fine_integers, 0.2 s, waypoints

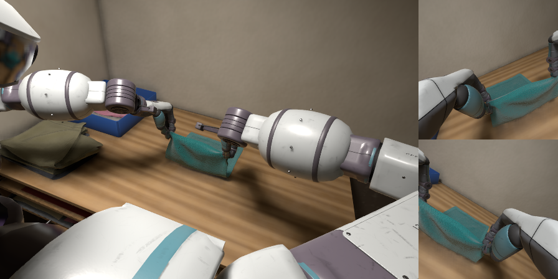R 685 -111 149, 14 7 -99, 99 3 14, 0, tips 25 49 153, 30 67 156, 7 57 153. L 689 124 151, 14 -23 -96, -99 3 -15, 0, tips 20 -51 154, 28 -68 155, 5 -63 154. Base. Camera 18 -248 683, 77 24 -58, 36 -93 9
68519,-11146,14854,21413,22199,2306,0,2515,4905,15264,3006,6700,15570,663,5677,15251,68932,12431,15101,21090,-22094,4076,0,2019,-5081,15395,2791,-6823,15540,457,-6316,15435,0,0,0

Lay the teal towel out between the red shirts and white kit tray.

67018,-11190,13248,21092,21974,2828,0,2583,8106,13734,2897,4111,14324,657,4911,14802,67427,12381,13496,21120,-22210,4531,85,2558,-8867,13562,2896,-4252,14358,652,-5192,14821,-1,0,1
